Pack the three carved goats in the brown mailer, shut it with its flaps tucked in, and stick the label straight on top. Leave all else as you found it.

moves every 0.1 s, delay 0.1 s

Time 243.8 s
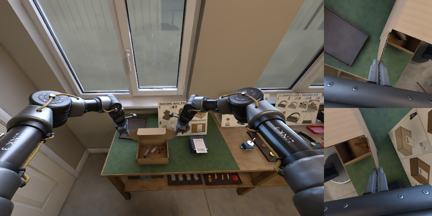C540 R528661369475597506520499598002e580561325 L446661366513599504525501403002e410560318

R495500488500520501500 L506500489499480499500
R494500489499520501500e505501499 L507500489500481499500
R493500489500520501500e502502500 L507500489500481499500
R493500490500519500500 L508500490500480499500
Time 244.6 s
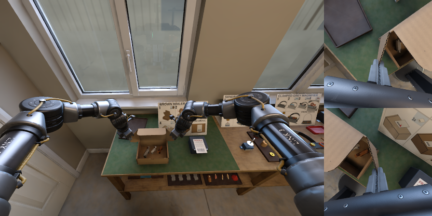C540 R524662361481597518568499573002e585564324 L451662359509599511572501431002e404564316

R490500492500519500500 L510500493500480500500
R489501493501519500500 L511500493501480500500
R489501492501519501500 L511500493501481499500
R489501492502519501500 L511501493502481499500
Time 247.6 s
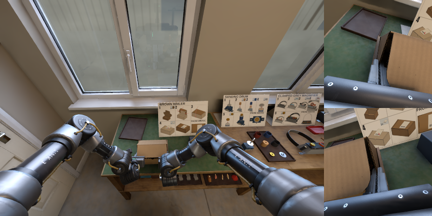C540 R511680345498550586600502501002e555597314 L464680343498560580600499503002e422585316

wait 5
R500501499500500499536 L500500499500499499540
R500501498501499499500 L500500499500499499540
R500501497500499499500 L500499498500500499540
R500498497499498499500 L500497497499500500540
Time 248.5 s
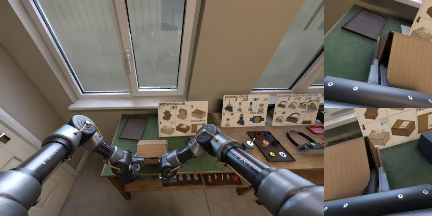C540 R512680345498550587600502502013e555597314 L464680343498560580600499504009e421586315

R501493493496496498500 L500492493498502500540
R501487488493493497500 L499487489497504500538
R502482484489490497500 L500480484496507501500
R504479483487487498500 L500477482495509501500
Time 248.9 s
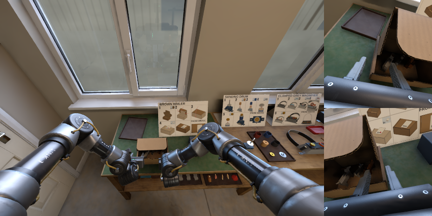C540 R512678342494555584600499507038e558595315 L464677340500562578600498501066e420583316

R507479483488485497500 L501475483493511501500
R510481485489484496500e503437520 L500474486490513502500e489461507
R513484487489483496500e507436516 L500475487489514503500e476463501
R515485489490483497500e524445512 L500475489489515502500e469466496
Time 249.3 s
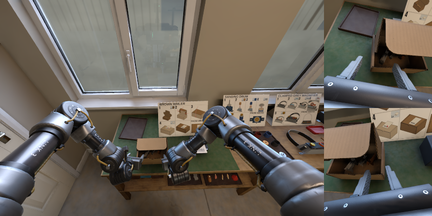C540 R514669335480569570596498530038e562570325 L464666333511571570599500484075e414566319

R515487491492485498500e543469505 L502477493490516502500e469469494
R515491493495487499500e557491499 L504478498491517502500e469474491
R513496496498490501500e559508494 L508479504493518503500e468481490
R513500500501492503500e557519489 L508482508495519503500e469488487
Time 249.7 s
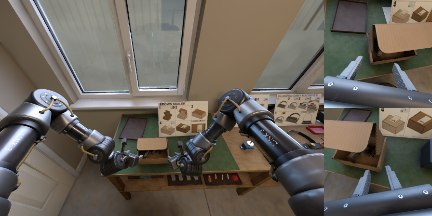C540 R520665331470576558588498548038e581564325 L465657331523580556593500463075e402556316

R513502502503493503500e553524485 L507483511496520502500e471493487
R514502503504494503500e547524483 L507484511496520502500e476495488
R514502502504494503500e539522483 L507484511496520502500e480497490
R515502503504495504500e535519483 L508484511496519503500e486499492
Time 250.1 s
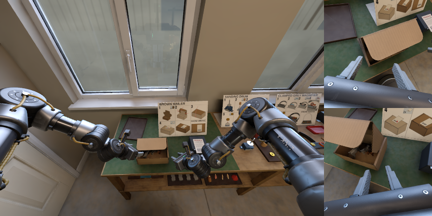C540 R525665331463573557584500554038e596570321 L467651334532583545581501442075e394553312

R515503503504495504500e531517483 L510487511496519503500
R515503502504495503500e527514484 L513491511497520502500
R514503501504494503500e526512484 L517496513498520501500
R514503501504494503500e526511483 L519500513499520501500
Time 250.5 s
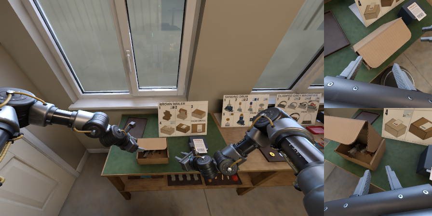C540 R531667332455568558579500561038e610577313 L472646339540587530559500420075e393551311

R513502502504494503500e524510483 L520502513500520501500
R514502501504495503500e522507484 L520503513500520501500
R514503501504495503500e521507484 L520503513500520501500
R514503501503495503500e520506484 L519503512500520501500
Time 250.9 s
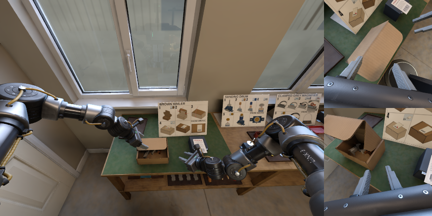C540 R536667332449564558575500566038e617580308 L479647344545587518538500408075e399550314

R513502501503494503500e519505484 L519503512500519501500
R512501500503495502500e516504486 L517502511500518501500
R509502500503496502500e513504488 L513502509500514500500
R506501500e509505490 L508501506500509500500
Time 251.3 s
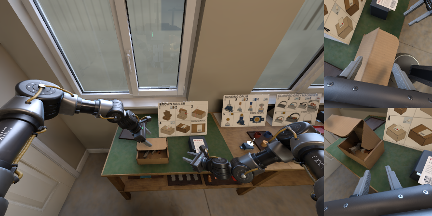C540 R541668333443559556570499572038e625582302 L487648349547588506512500401075e409550319

hold
L501500500
L500500500500500500500
L500500500
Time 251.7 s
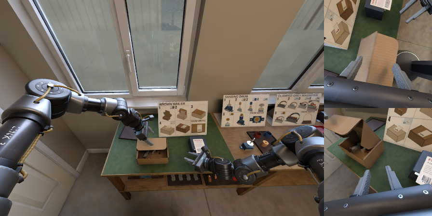C540 R543669333441558556568499573038e627583299 L489648350547588502504500400075e413550320

hold
R502501500499501502500 L500503500
R504501500498502504500e507504492 L500507500
R508502501495505508500e513508484 L500514500
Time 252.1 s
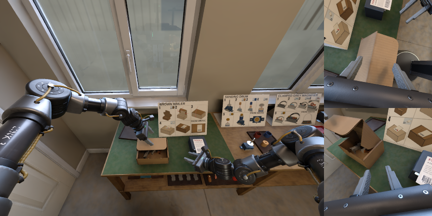C540 R543669333440557556569501572038e628584298 L489649351547588501504500400075e413551320

R511504502493507512500e517513477 L501520501
R514505502492509515500e519515472 L501524501500500501500
R515505502491509515500e518516470 L501525500
R515504503491509516500e516515471 L500525499
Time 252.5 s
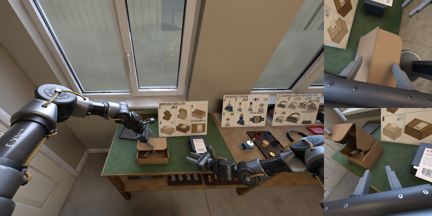C540 R548670334437552557574519564038e635589288 L489657351547588501504500400075e416558320

R515504502491509516500e511513477 L500526499
R515504502491510515500e507510483 L499526499502499500500e499526497
R515504503491510515500 L499525500505499500500e497527496
R515505504491510515500 L499525498509500500500e494523495
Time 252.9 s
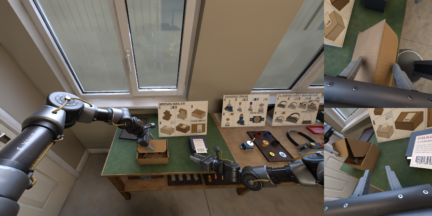C540 R554672335434546559575543550038e639593281 L489667351547588503504501400076e416567320

R515505503491509515500 L500523498513500501500e493522494
R515505504492509515500 L500520496514500501500e489523492
R515505503491509515500 L500518494513500501500e489524491
R515505503491510516500 L500515494506500500500
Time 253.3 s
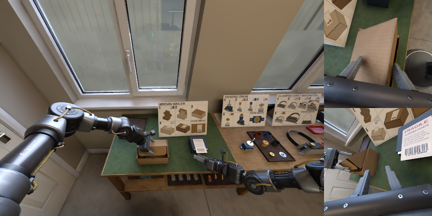C540 R559674336433540562570561536038e639596278 L489674350546587516504516401076e414573318

R515504504491510516500 L500511494496500500500
R515505503491510515500 L500506495487500499500
R516505504491509515500 L500504496482500499500
R516505504491509515500 L500506497482500500500
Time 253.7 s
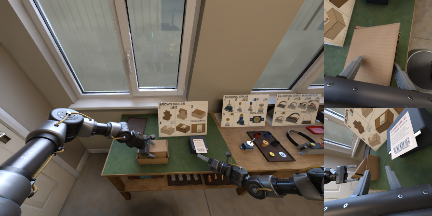C540 R565676337433534566558579518038e640599273 L489678348546587516504516401076e413577317

R516505504491510515500 L500509497485500500500
R514505504492510515500 L500511498490500500500
R513505503492509514500 L500511499494500500500
R509505503493507512500 L500509499
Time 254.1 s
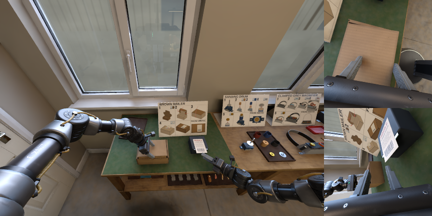C540 R571678339436528571541591501038e639604269 L489680347547588500504498400076e418579318

R505506503494506510500 L500506499
R501505503495506508500 L499498501497499500500
R501505503495505507500 L497488504498496500500
R500504501496505507500 L493482510500492500500
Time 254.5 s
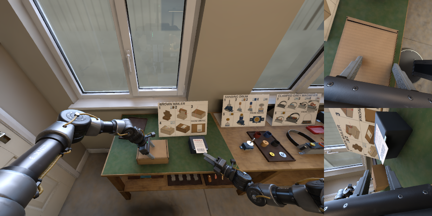C540 R574680339439525575526596489038e637608266 L489681347547588498505495400075e418578317

R500504500496505508500 L488484516501486499500
R500504501496505508500 L484488522502482499500
R500504501495505507500 L483491524502481499500
R500504502495505507500 L482492525502480500500
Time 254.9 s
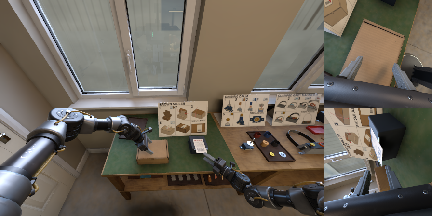C540 R574681340441523577516597483038e636610265 L485676353547588507521497402075e413577317

R501505502496505508500 L481492525503480500500
R500505501496504507500 L484492522503482499500
R500503500497503505500 L487493517502486499500
R500501500498502503500 L492496510501491499500
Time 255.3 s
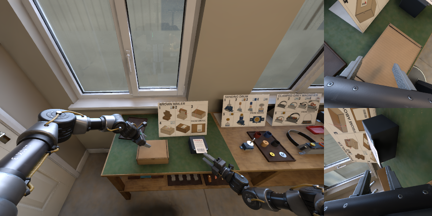C540 R574683341444522580504597476038e634613263 L478672362544587522546499411075e407576314

L496499505
hold
hold
R500500500
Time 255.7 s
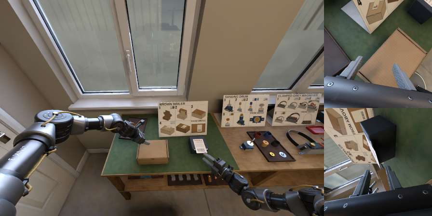C540 R574684341444522580501597474038e634614263 L476672365543586527553500415075e405577314

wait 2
R499500503e498500505
R499501507
R499502513500500501500
R499502516
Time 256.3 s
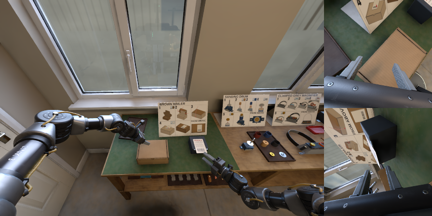C540 R574684342444522580501597474038e633614265 L476672365543586527553500415075e405577314

R499501518
R499500516
R500500512
R500500508
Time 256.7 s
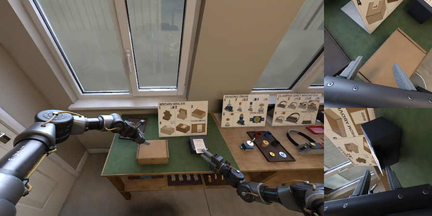C540 R574684349444522580500597474038e630615267 L476672365543586527553500415075e405577314

L500499500
hold
hold
hold
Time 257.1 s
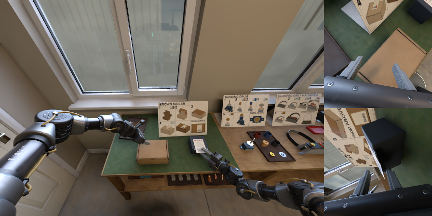C540 R574684351444522580500597474038e629615268 L476671365543586527553500415075e405577314

R500500500500500500462
hold
hold
hold
hold
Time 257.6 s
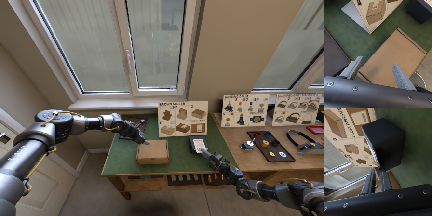C540 R574684351444522580500597474006e629615268 L476671365543586527553500415075e405576314

R500499500
hold
hold
hold
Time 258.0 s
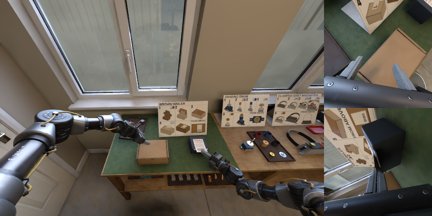C540 R574684351444522580500597474000e629615268 L476671365543586527553500415075e405576314

hold
R500499498 L500500500500500500460
R500497496 L500500500500500500460
R501493491502501500500 L500500500500500500460
R501487488504501500500 L500500499500500500460
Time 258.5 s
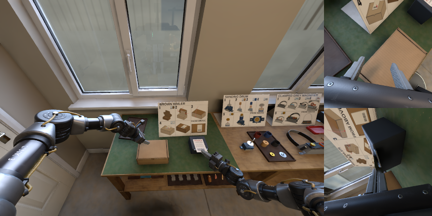C540 R574683349445521581500597475000e631614267 L476671365543586527553500415051e406577314

R499479487508500500500 L500500499500500500460
R494473489511500500500 L500500499500500500463
R483474491511500500500
R470480495509500500500e492505504
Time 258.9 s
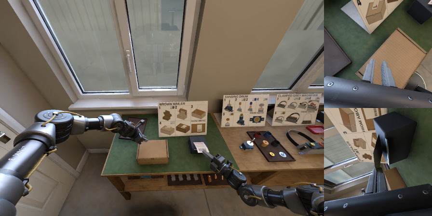C540 R572675345445513583501599485000e633613265 L476671365543586527553500415010e405577314

R455489497e483511510
R446496500503500501500e476516512
R442500500
R441500500
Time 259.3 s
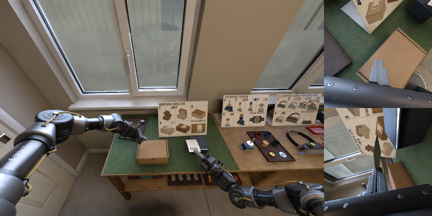C540 R554671344445507583500600492000e628617267 L476672365543587526553500415000e406577314

R442500499
R442500499 L500499500
R441501499500499500500e462517511
R442501500e460516511
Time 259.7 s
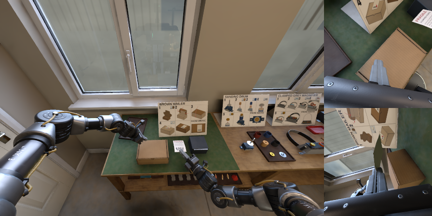C540 R531671344445506583500600492000e614625271 L476671365543587527553500415000e405577314

R441500500e457516509
R441500499e455515506
R444500499
R449500499501500499500
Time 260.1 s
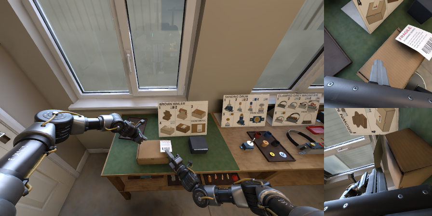C540 R507672344444506583500600493000e598632274 L476671365543587527553500415000e406577314

R461500499
R474500500500500500500
R488500500
hold
